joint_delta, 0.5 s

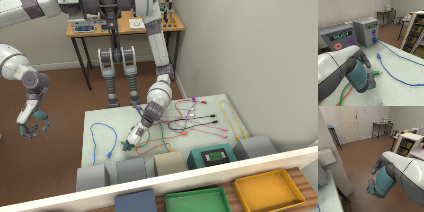R joints 80 78 -92 126 22 -67 133, 609 -394 162, 39 27 -88, 57 -82 0, 8, tips 24 38 133, 26 79 136, 9 54 92. L joints 32 14 -21 96 45 -70 5, 652 -4 24, -21 -41 -89, -89 45 0, 11, tips 24 -36 134, 26 -81 136, 9 -54 93. Torso joints 536. Base. Camera 1180 28 943, -63 17 -76, 21 98 4

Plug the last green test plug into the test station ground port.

R500500500501500500500501t500500500i500500500m500500500 L523501472442566497397499t500500500i500500500m500500500 B500500500
